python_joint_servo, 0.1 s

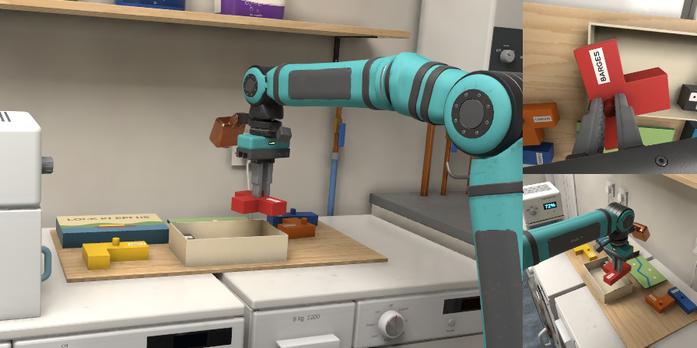R joints 2 9 86 0 85 -4, 752 -23 143, 0 0 -100, -4 100 0, 13. Base. Camera -343 864 428, 77 -62 -17, -62 -78 6
arm.servo_j([0.033, 0.159, 1.494, -0.002, 1.487, -0.072])
arm.gripper.move(0.013)
base.move(0.000, 0.000, 0.000)

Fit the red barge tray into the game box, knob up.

arm.servo_j([-0.004, 0.195, 1.457, 0.005, 1.483, -0.577])
arm.gripper.move(0.008)
